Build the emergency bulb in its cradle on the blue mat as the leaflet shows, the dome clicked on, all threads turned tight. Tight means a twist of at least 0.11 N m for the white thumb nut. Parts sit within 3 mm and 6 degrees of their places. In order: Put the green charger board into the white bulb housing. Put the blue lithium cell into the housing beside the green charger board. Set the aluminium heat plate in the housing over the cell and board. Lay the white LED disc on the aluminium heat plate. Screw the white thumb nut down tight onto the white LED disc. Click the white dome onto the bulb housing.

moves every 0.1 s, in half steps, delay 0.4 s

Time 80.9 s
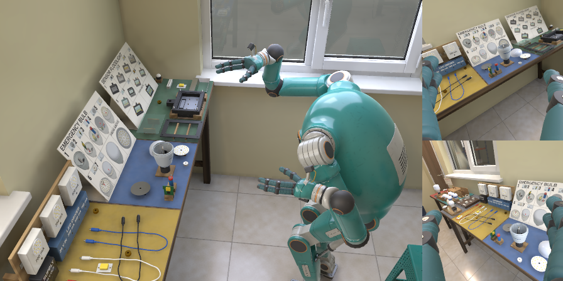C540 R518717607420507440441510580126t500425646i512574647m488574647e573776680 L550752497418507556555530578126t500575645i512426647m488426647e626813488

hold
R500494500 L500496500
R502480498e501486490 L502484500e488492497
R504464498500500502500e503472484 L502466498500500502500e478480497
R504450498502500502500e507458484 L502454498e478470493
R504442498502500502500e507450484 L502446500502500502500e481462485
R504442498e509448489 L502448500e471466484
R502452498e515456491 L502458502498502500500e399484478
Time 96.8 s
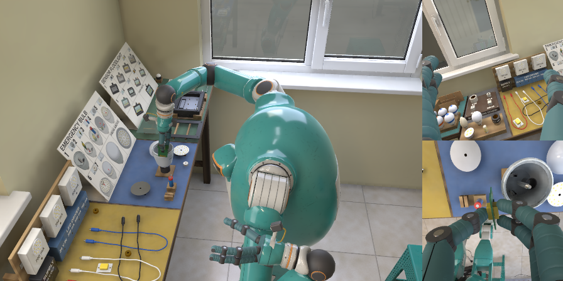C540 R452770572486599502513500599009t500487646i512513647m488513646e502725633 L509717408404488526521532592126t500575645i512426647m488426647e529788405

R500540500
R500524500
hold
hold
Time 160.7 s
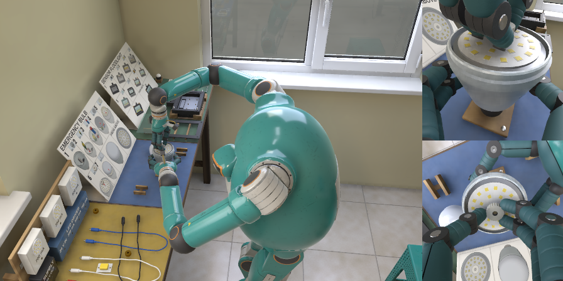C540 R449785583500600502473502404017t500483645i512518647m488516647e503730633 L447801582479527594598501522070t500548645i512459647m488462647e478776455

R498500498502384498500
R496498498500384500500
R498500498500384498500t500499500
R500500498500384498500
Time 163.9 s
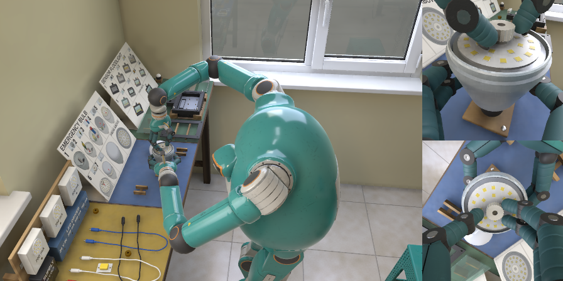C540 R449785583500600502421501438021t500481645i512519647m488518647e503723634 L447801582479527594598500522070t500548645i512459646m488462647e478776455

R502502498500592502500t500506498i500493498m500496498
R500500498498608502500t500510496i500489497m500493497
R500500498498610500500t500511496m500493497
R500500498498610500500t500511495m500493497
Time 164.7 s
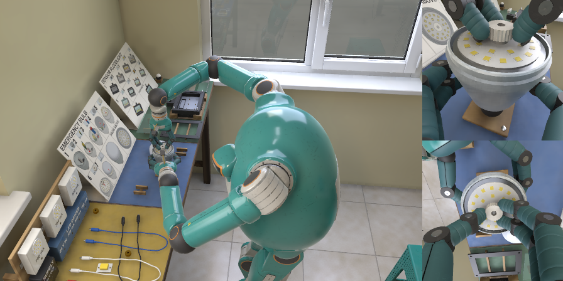C540 R449785583500600502407500536012t500485646i512515647m488512646e502723633 L447801582479527594598500522070t500548645i512459646m488462647e478776455

R496498498498610502500t500513495i500489496m500492497
R496500500498610502500t500514494i500488495m500491496
R496500502500612502500
R496498502500612502500e498498500
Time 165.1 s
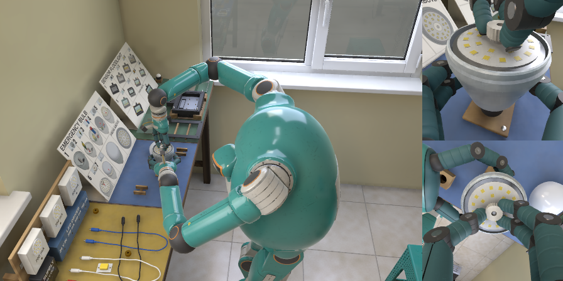C540 R449785582500600502464498593012t500485645i512515647m488512646e502724633 L447801582479527594598500522070t500547645i512459646m488462647e478775455

R496498500498612502500
R498498502498612502500
R498498502500612502500
R498500504500610502500
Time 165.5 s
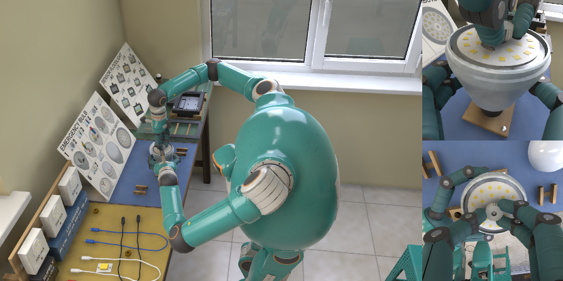C540 R448785582500600502545498589011t500485645i512515647m488512646e502725633 L447801582479528594598500522070t500547645i512459646m488462647e478775455

R498500504498610502500
R500500504498612500500
R500500504500612500500
R500500502500612502500
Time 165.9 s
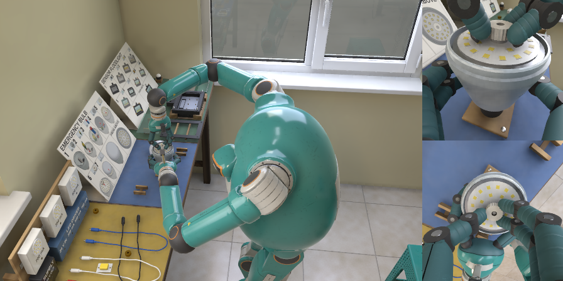C540 R448785583500600502596500527011t500485645i512515647m488512646e502726633 L447801582479527594598500522070t500547645i512459646m488462647e478776455

R502500502500612502500
R502500502498610502500
R502498502498610502500
R504498502500612500500
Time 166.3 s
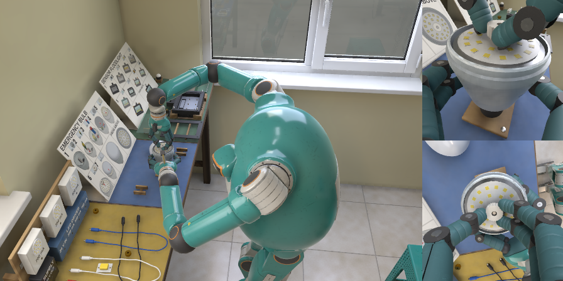C540 R448785583500600502585501447011t500485645i512515647m488512646e502728633 L447801583479527594598500522070t500547645i512459646m488462647e478776455

R504500500500612500500e502500500
R504500500500610502500
R504498500498602502500
R502500500498564500500
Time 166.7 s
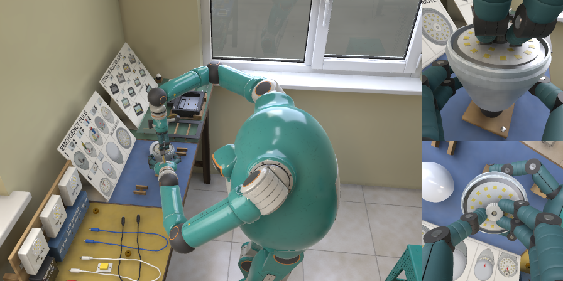C540 R448785584500600502518502402011t500485645i512515647m488512646e503729633 L447801583479527594598501522070t500547645i512459646m488462647e478776455

R500500500500524500500
R500498500t500511495i500489496m500493497
Rt500509496i500491497m500495498
Rt500507497i500493498m500496499
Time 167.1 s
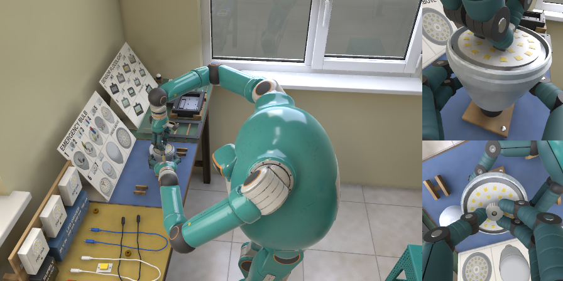C540 R449786583500600502452502412011t500485645i512515647m488512646e503730633 L447801582479527594598501522070t500547645i512459646m488462647e478776455

R502498500500496500500t500502499i500497499m500498499
R500500500500488500500t500499500i500501500m500500499
R500500500500468500500t500498500i500502500m500501500
R500500500500444498500t500497500i500502500m500503500
R500498500502416498500t500496500i500502499m500503500
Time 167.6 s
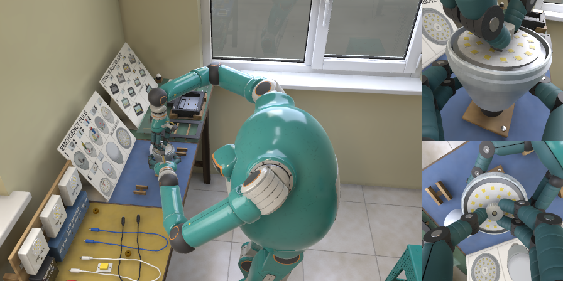C540 R449785583500600502450502413012t500485645i512516647m488513647e503730633 L447801582479527594598501522070t500548645i512459646m488462647e478776455

R498500500502394498500t500497500
R498500500500386498500i500501499m500502499
R498500500500386498500
R498500500502384500500i500500501
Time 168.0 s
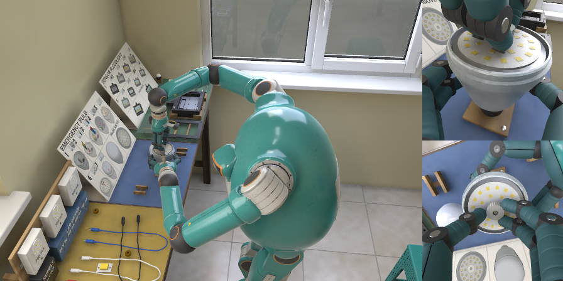C540 R449785584500600502480502402018t500482645i512519648m488515647e503729633 L447801582479527594598501522070t500548645i512459646m488462647e478776455

R498500498502384500500i500499500
R498500498500384498500i500499500
R498500498500384498500m500499500
R500500498502384498500
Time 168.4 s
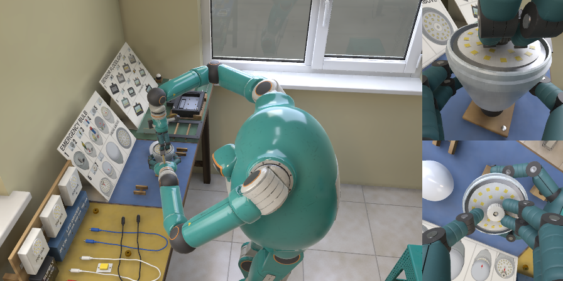C540 R448785583500600502560502420022t500480645i512520647m488518646e503728633 L447801582479527594598501522070t500548645i512459646m488462647e478776455

R500500498502384500500
R500500496500384498500m500499500
R500498498500386498500e498488500
R502498498500386498500
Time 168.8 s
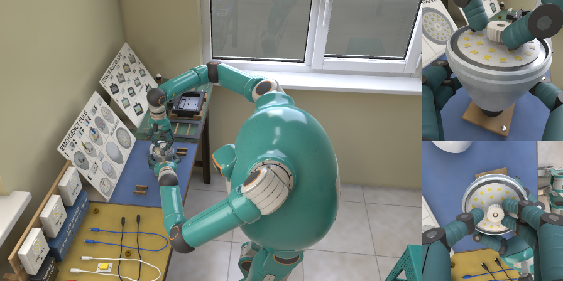C540 R448785583500600502600500494022t500480645i512520647m488518646e502727633 L447801582479528594598500522070t500547645i512459646m488462647e478776455

R502500498500384500500
R502500498500384500500m500501500
R502500500502384498500
R504500500502384498500
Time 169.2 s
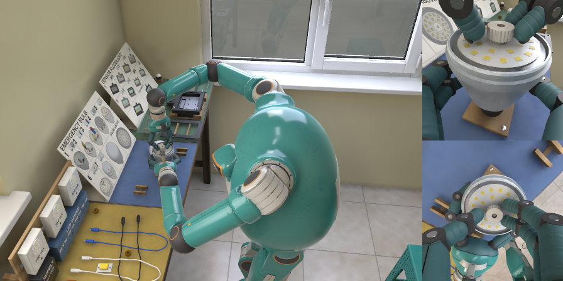C540 R448785583500600502570498572022t500480645i512520647m488517646e502725633 L447801582479527594598500522070t500547645i512459646m488462647e478776455

R504500500500384498500m500501501
R502500500500384500500
R502500502502384500500
R502500502502384498500
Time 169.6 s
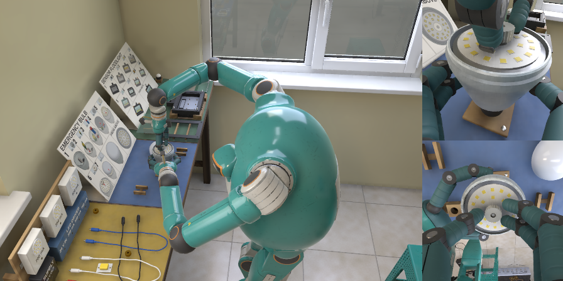C540 R448785582500600502490498599022t500480645i512520647m488518646e502725633 L447801582479527594598500522070t500547645i512459646m488462647e478776455

R500498502500386498500
R500500502500386498500e500490502
R500500502502384498500
R500500502502384498500
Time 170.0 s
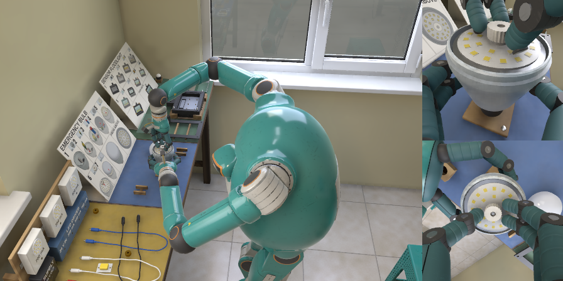C540 R449785583500600503418498557022t500480645i512520647m488519647e502724633 L447801582479527594598500522070t500547645i512459646m488462647e478776455

R500498502500392500500
R500500502500432500500
R500500500500476500500
R500500500
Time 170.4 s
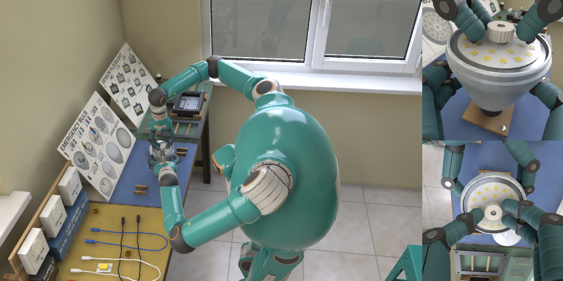C540 R449785583500600503403501475022t500480645i512520647m488519647e502722634 L447801582479527594598500522070t500547645i512459646m488462647e478776455

hold
Rt500504500i500495500m500495500
R500500500500502500500i500494500m500494500
R500500500500504500500t500504501i500494500m500494500
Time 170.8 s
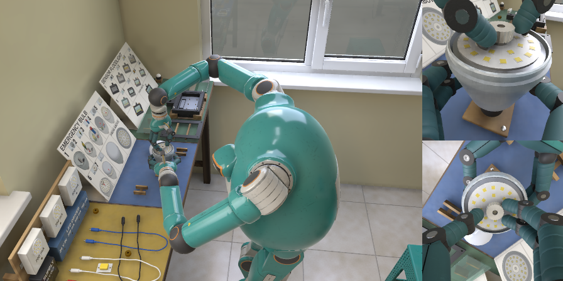C540 R449785583500600502421501438022t500480645i512520647m488519647e503722634 L447801582479527594598500522070t500547645i512459646m488462647e478776455

R500500500500510500500t500505500i500500499m500494499
R500500500500522500500t500501499i500498499m500498499
R500500498500556500500t500509496i500491497m500493497
R500500498500588500500t500516493i500485495m500488495
R500500498500604502500t500516493i500485495m500487495
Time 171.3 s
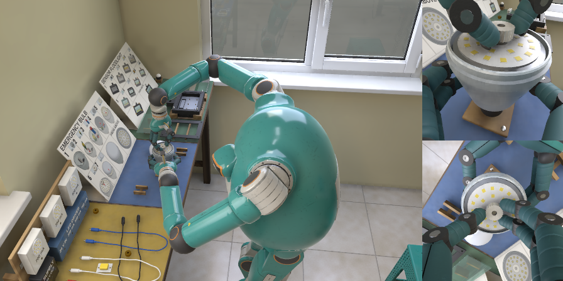C540 R449785583499600502420501440015t500483646i512517647m488514647e503722634 L447801582479527594598500522070t500548645i512459646m488462647e478776455

R500500498498608502500t500516493
R500500498498608502500
R500500498500608502500m500490496
R498500498500608502500e498498498
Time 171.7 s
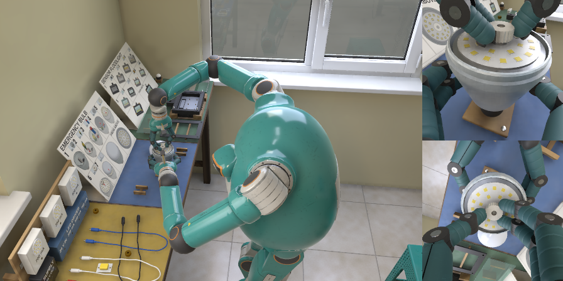C540 R449785583500600503401501484012t500485645i512515647m488512646e502723634 L447801582479527594598500522070t500547645i512459646m488462647e478776455

R498500498498606502500t500517492i500486494m500489495
R498500498498606502500t500516493i500487495m500490496
R498500498500608500500t500518491i500485494m500488495
R496498500500608500500t500517492i500486495m500489496
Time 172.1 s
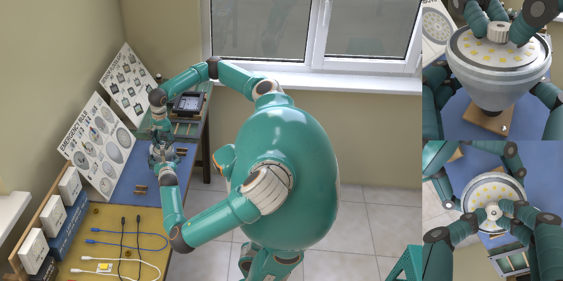C540 R449785583500600503420498561011t500485645i512515647m488511646e502724633 L447801582479528594598500522070t500547645i512459646m488462647e478776455

R496498500500608502500t500519491i500484494m500487495
R496498502500608502500t500521489i500482492m500485493
R496500502498608502500t500522489i500481492m500484493
R496500502498608502500
